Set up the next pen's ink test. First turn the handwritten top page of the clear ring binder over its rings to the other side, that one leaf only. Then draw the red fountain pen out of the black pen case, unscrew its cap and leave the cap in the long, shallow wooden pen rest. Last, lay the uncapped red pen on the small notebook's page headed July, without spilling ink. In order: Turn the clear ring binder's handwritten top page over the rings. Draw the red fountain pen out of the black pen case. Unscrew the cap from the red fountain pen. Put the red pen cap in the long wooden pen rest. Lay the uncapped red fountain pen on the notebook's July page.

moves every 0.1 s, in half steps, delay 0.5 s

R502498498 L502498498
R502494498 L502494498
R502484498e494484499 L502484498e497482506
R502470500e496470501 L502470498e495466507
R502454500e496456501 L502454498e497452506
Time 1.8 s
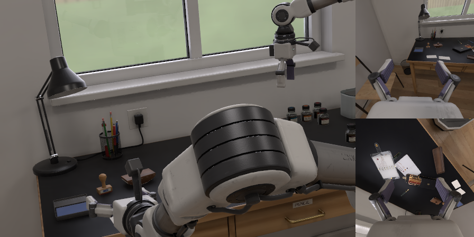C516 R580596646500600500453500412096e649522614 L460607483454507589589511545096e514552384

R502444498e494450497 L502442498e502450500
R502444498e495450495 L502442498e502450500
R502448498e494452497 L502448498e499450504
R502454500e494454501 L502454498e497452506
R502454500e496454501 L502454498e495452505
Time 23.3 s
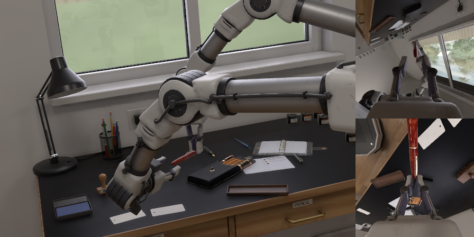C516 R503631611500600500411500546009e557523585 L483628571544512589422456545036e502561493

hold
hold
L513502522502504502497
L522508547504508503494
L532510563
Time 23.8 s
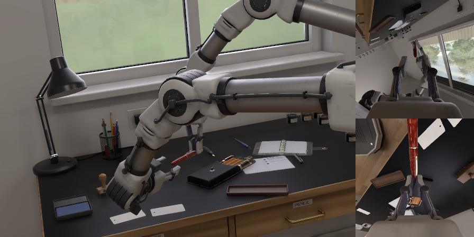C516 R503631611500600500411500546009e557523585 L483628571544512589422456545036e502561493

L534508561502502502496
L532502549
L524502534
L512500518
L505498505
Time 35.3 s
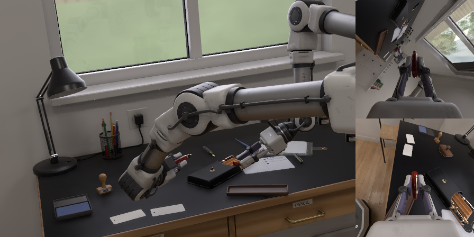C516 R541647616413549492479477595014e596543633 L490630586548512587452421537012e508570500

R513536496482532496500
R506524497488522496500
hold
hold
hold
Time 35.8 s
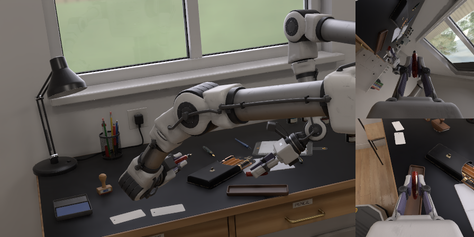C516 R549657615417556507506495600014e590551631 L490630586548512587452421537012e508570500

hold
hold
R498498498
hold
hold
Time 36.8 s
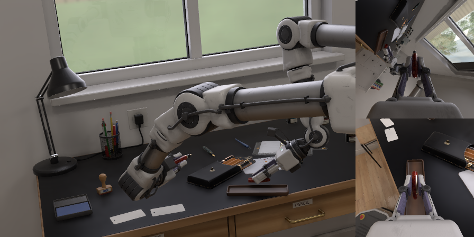C516 R549660615419557512515500599014e586553628 L490630586548512587452421537012e508570500

R500514498
R500508498502500500514
R500502498502500500507
hold
R502498498
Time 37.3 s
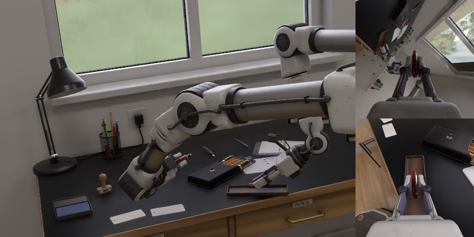C516 R550666615419557513516500599014e583559626 L490630586548512587452421537012e508570500

hold
hold
hold
R500476498
R499454496500498500500
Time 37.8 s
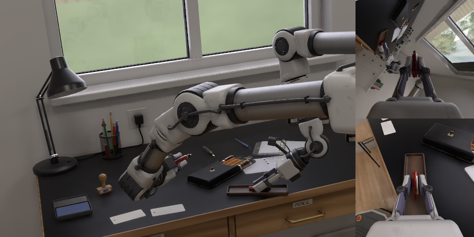C516 R550667615419557513516500599021e582561626 L490630586548512587452421537012e508570500

R495436495498486498500
R487432494499470496500
R475428494499460494500
R463428491499458494500
R449426489499458496500
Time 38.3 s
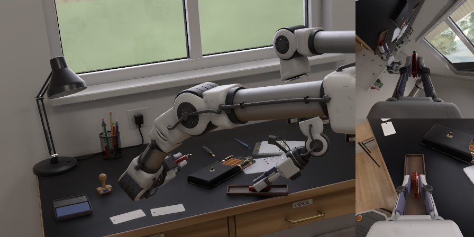C516 R550664615419557513516500599021e584557627 L490630586548512587452421537012e508570500

R437426487498458498504
R429430486498458498500
R423432485498458500500
R420438483498458502500
R416440480497458504505
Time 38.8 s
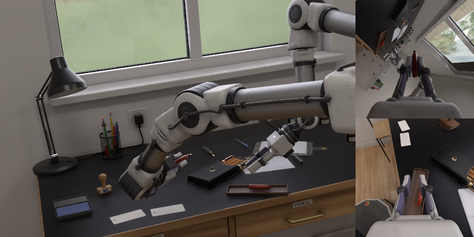C516 R542647613421560489487501599021e596537632 L490630586548512587452421537012e508570500

R416448476495458503500
R417454474495460505500
R419464471495460507500
R424472467495460509500
R432482464492460511500
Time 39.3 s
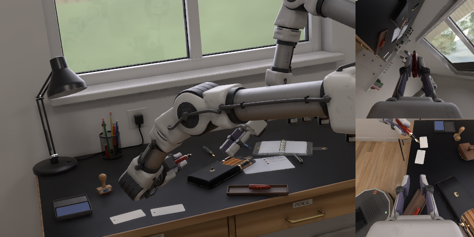C516 R523631610430560462453502588030e588524623 L490630586548512587452421537012e508570500

R441492462492462511500
R451504459490462511500
R463512459490466513500
R480512471493476509500
R494504485
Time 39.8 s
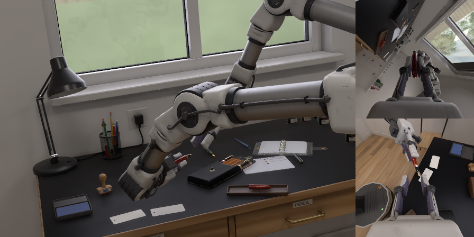C516 R504623603445555437426502567030e573529612 L490630586547512587452421537012e508570500

hold
hold
hold
hold
R495512491500500500497
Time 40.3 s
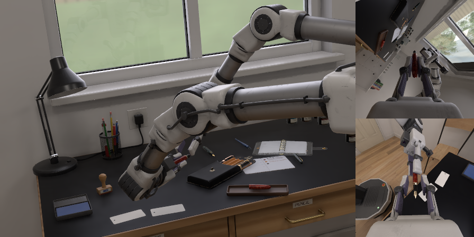C516 R496625596459548423412500547030e564542606 L490630586548512587451421537012e508569500

R494520485500500500470
R496518483
hold
hold
hold
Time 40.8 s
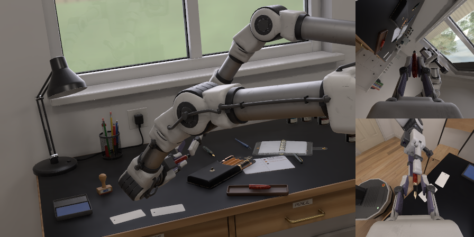C516 R495626596458547423412500548030e564543606 L490630586548512587452421537012e508570500

hold
hold
hold
hold
hold
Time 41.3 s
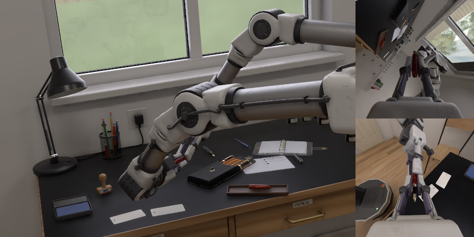C516 R495628594458547423412500548013e563544605 L490630586548512587452421537012e508569500

hold
R503498496
hold
hold
L503498496500498500527
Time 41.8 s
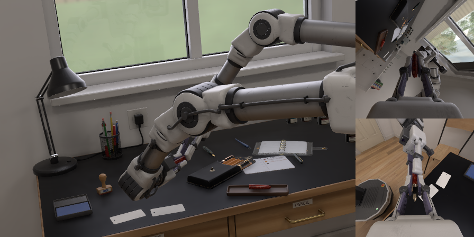C516 R495628594458547423412500548013e563544605 L490630586548512587452421537012e508570500

hold
hold
hold
hold
hold
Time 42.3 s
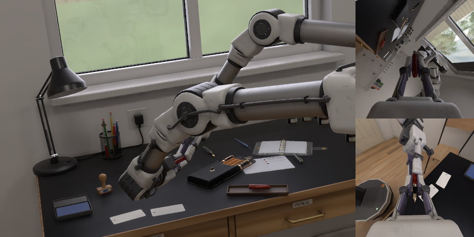C516 R495628594458547423412500548013e563544605 L490630586548512587451421537013e508569500

R506498503 L497496490
R510500514 L491494479
R518502529 L483492463
R528504544 L477490450
R533504551502508498500 L475490446
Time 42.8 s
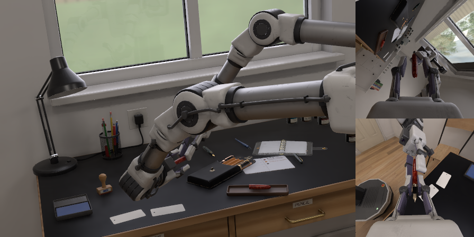C516 R495628594458547423412500548013e563544605 L490630586547512588451421537040e508569500

R534506549507522491500 L477492448
R538506548510532485500 L483492461
R544508548513536482500 L491494479
R551510552510538483500
R559512557510538485500
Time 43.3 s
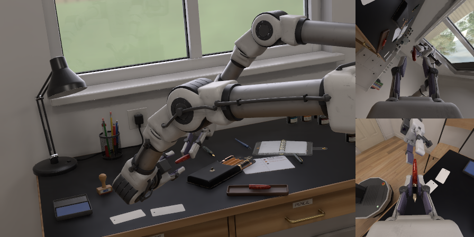C516 R499629603457548423413500549013e567546611 L485629577547512588451421536040e504566496

R566514560508538487500 L502498498
R572514560508538487500
R576516561508540487500
R578518561508540489500
R582520562507540491500
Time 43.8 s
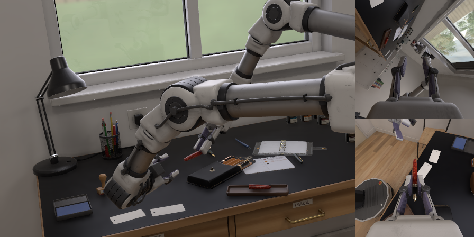C516 R510632616443559443432505573013e578535619 L483628573547512587451421537040e502565494

R586522564507540493500
R588522563507542493500
R588524563505542495500
R587526560505542497500
R585526560506542499500
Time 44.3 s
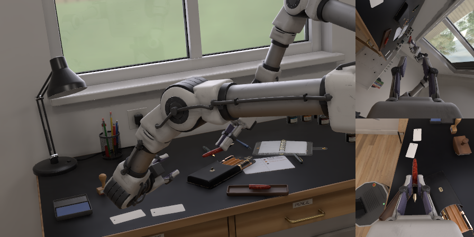C516 R529637631433567467461506592013e597530630 L483628573547512587451421537040e502565494

R583528558506542499500
R581530556506542501500
R576530551506542503500
R570530550505542505500
R566532546507542505500
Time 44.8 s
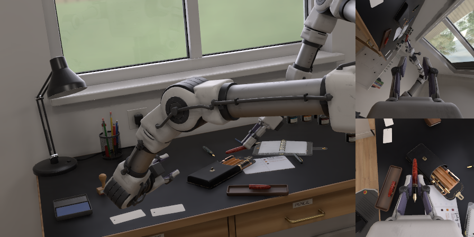C516 R550643647429570494495503600013e622534640 L483628573547512587451421537040e502565493

R561532541507542507500
R554534536507544507500
R544534530507542509500
R533534525509542511500
R522534517510540514500 L501498496
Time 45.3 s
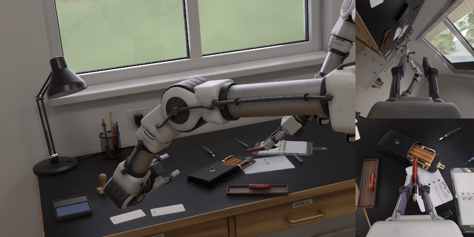C516 R568652660429568521529500596013e640543643 L483628573547512587451421537040e502565493

R513528510509532511500
R506514503505518505500
hold
hold
hold
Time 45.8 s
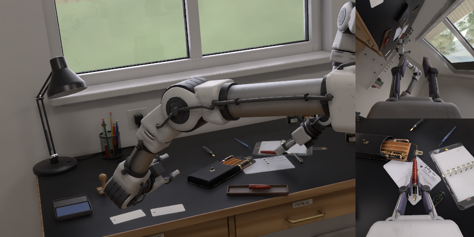C516 R578661666436560548560500580013e630551644 L483628573547512588451421537040e502565493

hold
hold
R498496500
R498496502 L501498496
hold
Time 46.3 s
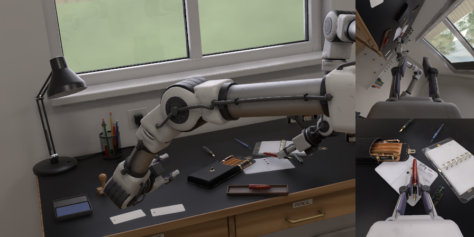C516 R579663667438557554566500575013e624554643 L483628573547512587451421537040e502565493

hold
hold
R500510498500504500500
R500522498500508500500
R500524498500508500500
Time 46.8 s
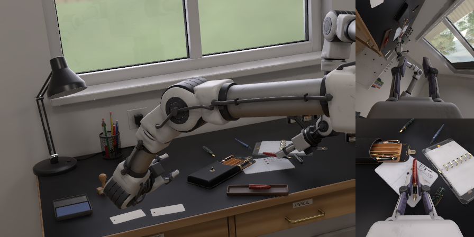C516 R578663668438557554566500575013e624554643 L482628572547512587451421537040e502565493

R500518498
R500508498
R502504498500500500519
hold
hold
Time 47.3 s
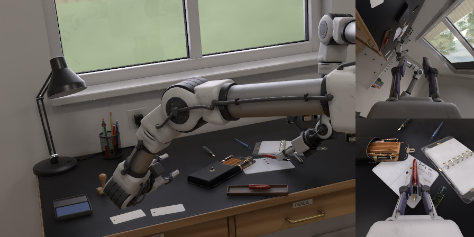C516 R578666668440557556568500573013e618557642 L482629572547512588451421537040e502565493

hold
hold
hold
hold
R501498496
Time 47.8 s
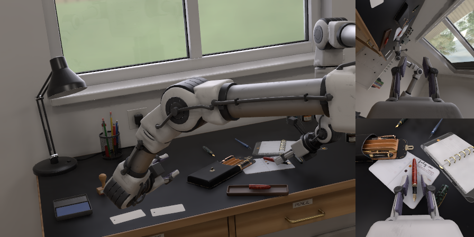C516 R578668668441558556569500573032e616558641 L483628572547512587451421537040e502565493

R503498496
hold
R503496496
hold
hold
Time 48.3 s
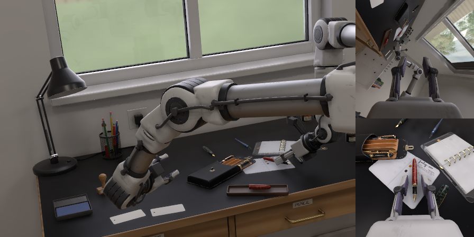C516 R578668668441558556569500573032e616558641 L483628572547512587451421537040e502565493

hold
R500480498
R500460498
R502432498
R502414500502500500500
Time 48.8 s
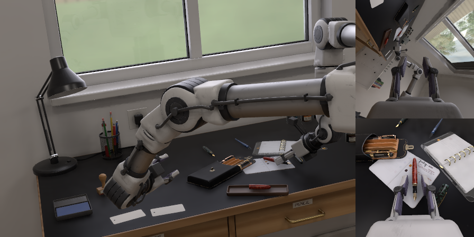C516 R578668667441558556569500573032e616558641 L482628572547512587451421537040e502565493

R502406500
R502412498
R501442496 L500498498
hold
hold
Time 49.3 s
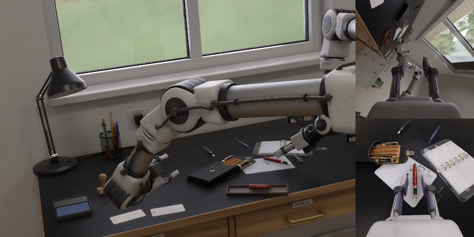C516 R578657668441558557569500572032e629549643 L482629572547512587451421537040e502565493

hold
L503498496
hold
hold
R505494497
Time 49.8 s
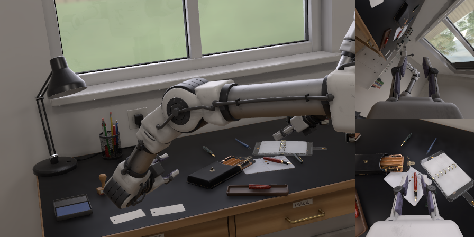C516 R578646667441557557569500572032e647545643 L482628573547512587451421537040e502566493

hold
hold
hold
hold
hold
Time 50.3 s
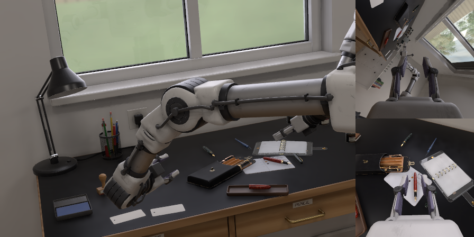C516 R578646668441557557569500572032e648546643 L483628572547512587451421537040e502565493

hold
hold
hold
hold
hold
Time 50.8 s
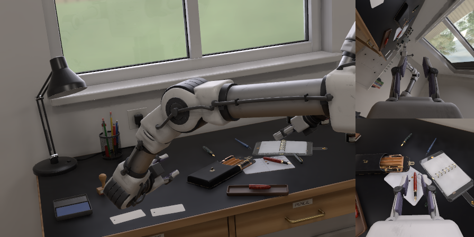C516 R578645667441557557569500572032e649546643 L482629572547512587451421537040e502565493

hold
hold
hold
hold
hold
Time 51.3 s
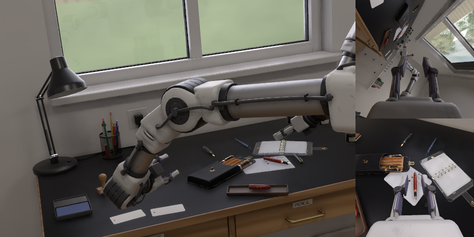C516 R578645667441557557569500572032e649546643 L482628572547512587451421537040e502565493

hold
hold
hold
hold
hold
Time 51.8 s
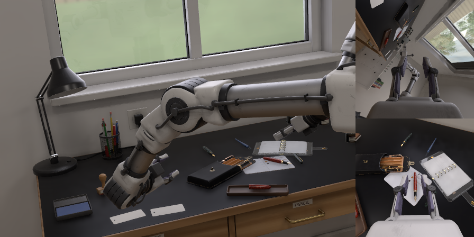C516 R578645667441557557569500572032e649546643 L482629572547512587451421537040e502565493

done
